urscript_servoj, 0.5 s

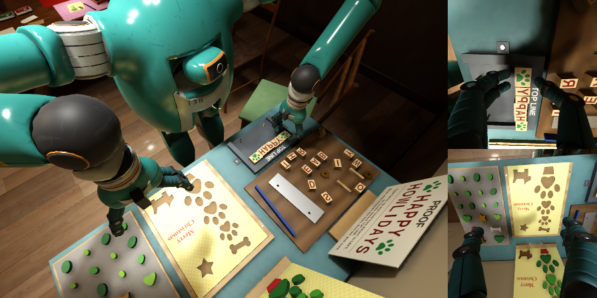R joints 114 90 -91 121 111 -86 -38, 372 -289 265, 0 0 -100, 0 100 0, 126, tips 0 -75 146, 12 74 147, -12 74 147. L joints 107 61 -118 127 -97 52 84, 337 185 49, -1 0 -100, 100 -2 -1, 39, tips 0 29 146, 12 -27 147, -12 -28 147. Torso joints 477. Base. Camera 561 -256 664, -43 32 -85, 63 78 -3
servoj([1.9823, 1.5776, -1.5805, 2.1131, 1.9361, -1.4952, -0.6619]) # right
rq_move(0) # right
set_thumb([0.000, -0.075, 0.146]) # right
set_index([0.012, 0.074, 0.147]) # right
set_middle([-0.012, 0.074, 0.147]) # right
servoj([1.8756, 1.0698, -2.0643, 2.2246, -1.7005, 0.9002, 1.4677]) # left
rq_move(176) # left
set_thumb([0.000, 0.029, 0.146]) # left
set_index([0.012, -0.027, 0.147]) # left
set_middle([-0.012, -0.028, 0.147]) # left
set_torso([0.477])
set_base([0.000, 0.000, 0.0000])

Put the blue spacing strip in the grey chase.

servoj([1.9837, 1.5795, -1.5798, 2.1140, 1.9364, -1.4960, -0.6621]) # right
servoj([1.9286, 0.9215, -1.9723, 2.0357, -1.4961, 0.9528, 0.9955]) # left
rq_move(214) # left
set_thumb([0.000, 0.019, 0.144]) # left
set_index([0.012, -0.017, 0.146]) # left
set_middle([-0.012, -0.018, 0.145]) # left
set_base([0.000, 0.000, -0.0001])
